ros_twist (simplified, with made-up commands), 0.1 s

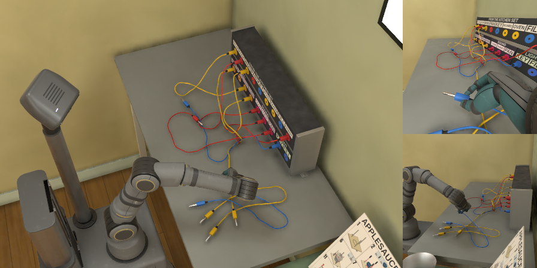R 417 23 77, -52 35 -78, 66 74 -11, 2, tips 13 29 104, 15 50 105, 6 37 55. Base. Camera 36 -935 1580, 20 61 -77, 94 -34 -2

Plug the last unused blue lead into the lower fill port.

twist: {linear: {x: 0.080, y: 0.007, z: 0.017}, angular: {x: -0.12, y: 0.24, z: -1.06}}
gripper: {position: 0.000}
thumb: {thumb_x: 0.000, thumb_y: 0.000, thumb_z: 0.000}
index: {index_x: 0.000, index_y: 0.000, index_z: 0.000}
middle: {middle_x: 0.000, middle_y: 0.000, middle_z: 0.000}
cmd_vel: {linear: {x: 0.000, y: 0.000}, angular: {z: 0.00}}
